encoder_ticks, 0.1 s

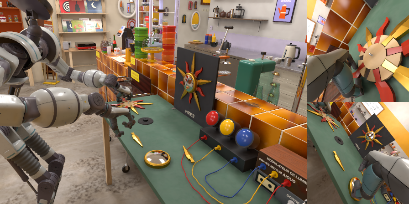R joints 76 86 -75 132 40 -30 21, 580 -313 147, 37 -7 -93, 68 70 22, 21, tips 24 29 133, 25 87 136, 9 54 93. L joints 24 55 -21 121 7 -89 50, 563 462 3, -11 37 -92, -93 -37 -4, 22, tips 24 -29 133, 25 -87 135, 9 -54 88. Torso joints 481. Base. Camera 572 -1304 707, 12 92 -38, 99 -12 2
2913,3022,1197,3548,2498,1708,2282,21,24,29,133,25,87,136,9,54,93,2326,2675,1812,3425,2124,1036,2618,22,24,-29,133,25,-87,135,9,-54,88,481,0,0,2048

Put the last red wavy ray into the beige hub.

2914,3022,1197,3548,2498,1708,2282,22,25,29,133,25,87,136,9,54,93,2326,2675,1812,3425,2123,1036,2618,21,25,-29,133,25,-85,135,9,-54,92,481,0,0,2048
